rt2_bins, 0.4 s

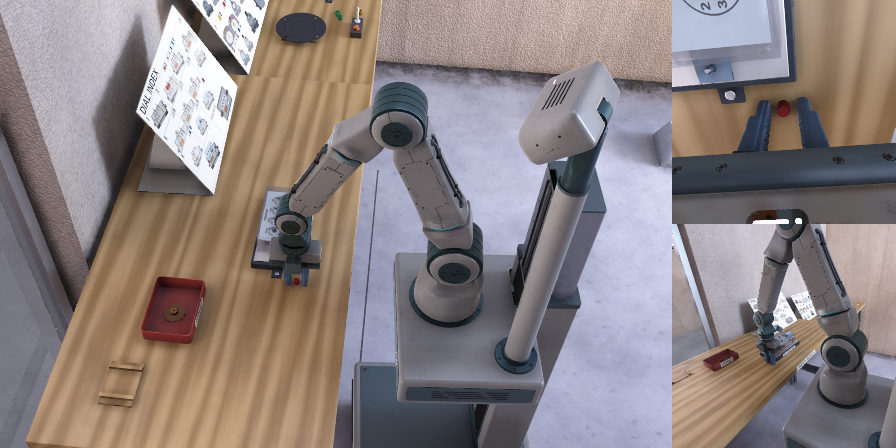R 396 -38 15, -1 0 -100, -100 8 1, 26. Base. Camera 309 1080 1489, 0 -66 -75, -100 -2 2

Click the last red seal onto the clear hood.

0 129 127 131 128 128 128 255 128 128 128
